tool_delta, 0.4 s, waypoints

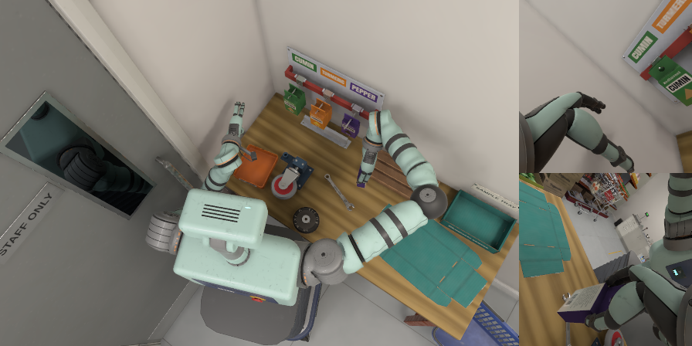R 155 1335 477, -14 99 5, -30 1 -95, 51, tips 13 8 104, 18 71 105, 3 72 105. L -251 1283 678, 6 76 64, -7 65 -76, 81, tips 13 10 103, 18 -89 104, 3 -90 105. Base. Camera 2406, -14 93 34, 99 15 0

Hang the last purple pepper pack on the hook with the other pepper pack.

R447473491489500435485t501511499i500494500m501495500 L500500500500500500500i500500500m500500500 B500500500
